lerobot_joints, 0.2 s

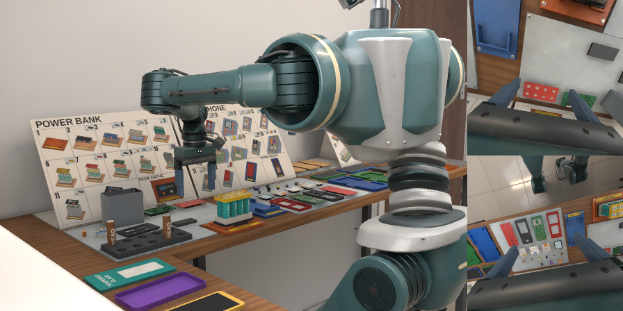R joints 89 43 -75 125 -82 102 -98, 347 -140 217, 0 0 -100, 0 100 0, 110. L joints 87 21 -102 74 91 -76 53, 535 101 58, -1 0 -100, 0 100 0, 94. Torso joints 348. Base. Camera -625 949 402, 75 -64 -17, -65 -76 -2
{"right_j1.pos": 89.3, "right_j2.pos": 43.4, "right_j3.pos": -75.4, "right_j4.pos": 125.1, "right_j5.pos": -82.2, "right_j6.pos": 101.8, "right_j7.pos": -97.6, "right_grip.pos": 100, "left_j1.pos": 86.7, "left_j2.pos": 21.2, "left_j3.pos": -102.4, "left_j4.pos": 74.2, "left_j5.pos": 91.1, "left_j6.pos": -76.3, "left_j7.pos": 52.9, "left_grip.pos": 86, "t1.pos": 347.8, "forward.pos": 0.0, "left.pos": 0.0, "turn_left.pos": 0.0}

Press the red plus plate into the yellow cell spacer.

{"right_j1.pos": 89.2, "right_j2.pos": 43.5, "right_j3.pos": -75.4, "right_j4.pos": 125.2, "right_j5.pos": -82.3, "right_j6.pos": 101.8, "right_j7.pos": -97.6, "right_grip.pos": 100, "left_j1.pos": 84.7, "left_j2.pos": 16.6, "left_j3.pos": -101.5, "left_j4.pos": 63.5, "left_j5.pos": 91.1, "left_j6.pos": -75.9, "left_j7.pos": 47.1, "left_grip.pos": 86, "t1.pos": 347.9, "forward.pos": 0.1, "left.pos": 0.0, "turn_left.pos": 0.0}
